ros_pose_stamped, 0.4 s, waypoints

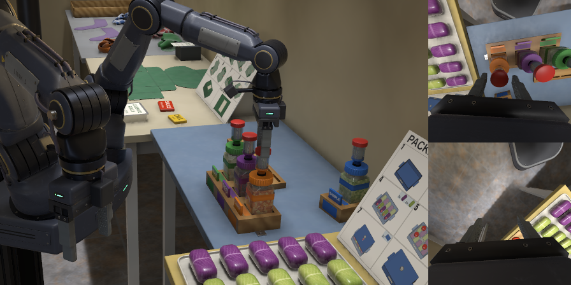R 353 -503 237, 0 0 -100, 24 97 0, 76. L 546 37 205, 0 0 -100, -31 95 0, 54. Base. Camera 727 -1217 742, -22 90 -39, 97 25 3
right_pose: {position: {x: 0.3528, y: -0.5026, z: 0.2366}, orientation: {x: -0.119, y: -0.993, z: -0.001, w: 0.000}}
right_gripper: {position: 0.0756}
left_pose: {position: {x: 0.5464, y: 0.0369, z: 0.2051}, orientation: {x: -0.157, y: 0.988, z: 0.000, w: 0.002}}
left_gripper: {position: 0.0535}
base: {forward: 0.0000, left: 0.0000, turn_left: 0.000}

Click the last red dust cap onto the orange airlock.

right_pose: {position: {x: 0.3527, y: -0.5027, z: 0.2365}, orientation: {x: -0.119, y: -0.993, z: 0.000, w: 0.000}}
left_pose: {position: {x: 0.5325, y: 0.0415, z: 0.2405}, orientation: {x: -0.157, y: 0.988, z: 0.000, w: 0.002}}
left_gripper: {position: 0.0895}
